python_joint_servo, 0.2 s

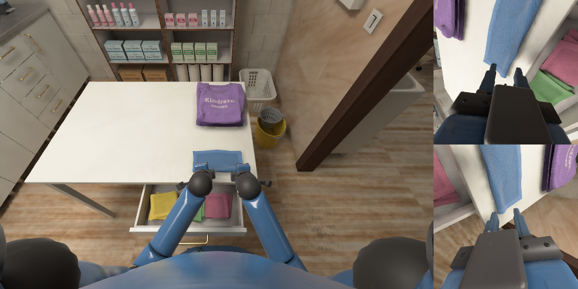R joints -26 -13 122 -18 -71 -65, 466 -101 885, 66 0 -75, 75 0 66, 34. L joints -34 -8 118 -21 -77 -48, 467 52 879, 63 0 -78, -77 -17 -62, 41. Torso joints 682. Base. Head 0 55. Camera 102 0 1598, 57 0 -82, 0 -100 0
right.servo_j([-0.448, -0.236, 2.132, -0.308, -1.238, -1.126])
right.gripper.move(0.034)
left.servo_j([-0.586, -0.142, 2.052, -0.366, -1.339, -0.833])
left.gripper.move(0.041)
torso.move(0.682)
base.move(0.000, 0.000, 0.000)
head.move(-0.002, 0.960)

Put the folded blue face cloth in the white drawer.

right.servo_j([-0.366, -0.209, 2.169, -0.234, -1.324, -1.223])
right.gripper.move(0.037)
left.servo_j([-0.564, -0.077, 2.050, -0.305, -1.458, -0.772])
left.gripper.move(0.043)
